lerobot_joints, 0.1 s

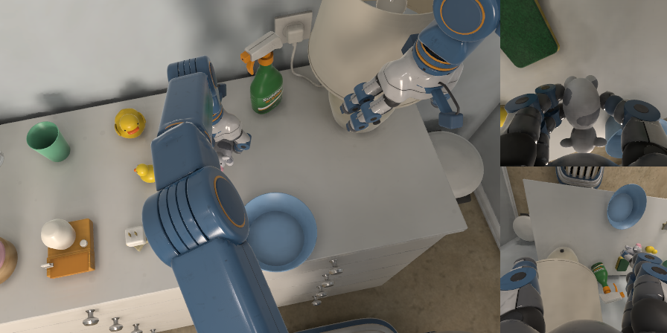R joints -2 28 24 91 -26 68 -58, 487 -59 333, 6 13 -99, -4 99 13, 115, tips 0 -72 116, 15 70 117, -15 70 117. L joints 8 65 3 54 -18 66 73, 611 214 83, -9 -11 -99, -32 -94 13, 39, tips 0 30 116, 15 -31 117, -15 -32 117. Torso joints 219. Camera 173 194 898, 42 -3 -91, -19 -98 -6
{"right_j1.pos": -2.3, "right_j2.pos": 28.4, "right_j3.pos": 23.9, "right_j4.pos": 90.5, "right_j5.pos": -26.1, "right_j6.pos": 67.8, "right_j7.pos": -57.8, "right_grip.pos": 100, "right_thumb_x.pos": 0.0, "right_thumb_y.pos": -71.7, "right_thumb_z.pos": 115.7, "right_index_x.pos": 15.3, "right_index_y.pos": 70.5, "right_index_z.pos": 117.4, "right_middle_x.pos": -15.3, "right_middle_y.pos": 70.5, "right_middle_z.pos": 117.4, "left_j1.pos": 7.9, "left_j2.pos": 65.2, "left_j3.pos": 2.6, "left_j4.pos": 53.8, "left_j5.pos": -18.2, "left_j6.pos": 65.6, "left_j7.pos": 73.3, "left_grip.pos": 34, "left_thumb_x.pos": 0.0, "left_thumb_y.pos": 30.2, "left_thumb_z.pos": 115.6, "left_index_x.pos": 15.1, "left_index_y.pos": -30.6, "left_index_z.pos": 117.5, "left_middle_x.pos": -15.2, "left_middle_y.pos": -31.8, "left_middle_z.pos": 117.4, "t1.pos": 218.8}

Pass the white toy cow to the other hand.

{"right_j1.pos": 4.4, "right_j2.pos": 25.1, "right_j3.pos": 26.6, "right_j4.pos": 98.7, "right_j5.pos": -21.2, "right_j6.pos": 56.3, "right_j7.pos": -64.0, "right_grip.pos": 100, "right_thumb_x.pos": 0.0, "right_thumb_y.pos": -71.6, "right_thumb_z.pos": 115.8, "right_index_x.pos": 15.3, "right_index_y.pos": 70.4, "right_index_z.pos": 117.4, "right_middle_x.pos": -15.3, "right_middle_y.pos": 70.4, "right_middle_z.pos": 117.4, "left_j1.pos": 9.6, "left_j2.pos": 67.5, "left_j3.pos": 5.1, "left_j4.pos": 47.0, "left_j5.pos": -13.1, "left_j6.pos": 74.6, "left_j7.pos": 74.3, "left_grip.pos": 21, "left_thumb_x.pos": 0.0, "left_thumb_y.pos": 27.0, "left_thumb_z.pos": 114.6, "left_index_x.pos": 15.2, "left_index_y.pos": -28.6, "left_index_z.pos": 117.0, "left_middle_x.pos": -15.2, "left_middle_y.pos": -28.0, "left_middle_z.pos": 116.1, "t1.pos": 218.8}
